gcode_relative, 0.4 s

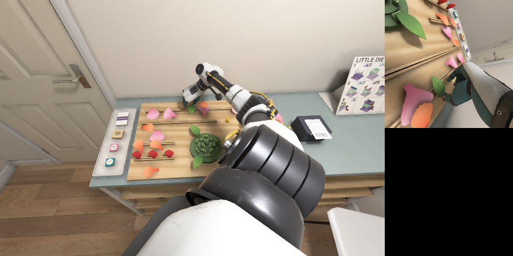R 431 -569 59, 28 -19 -94, 45 89 -4, 19, tips 15 23 124, 15 70 125, 6 44 74, -10 40 66, -21 39 60. Base. Head -53 53. Camera 36 -66 691, 36 -48 -80, -80 -60 0

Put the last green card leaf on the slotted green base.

G91 G1 X0.9 Y-1.4 Z-1.0 A-0.2 B-0.2 C-11.4 S17.4
M100 (thumb) 0.3 -0.3 -0.2
M100 (index) 0.7 -0.3 -0.1
M100 (middle) -0.4 0.2 0.2
M100 (little) -0.8 0.0 0.2
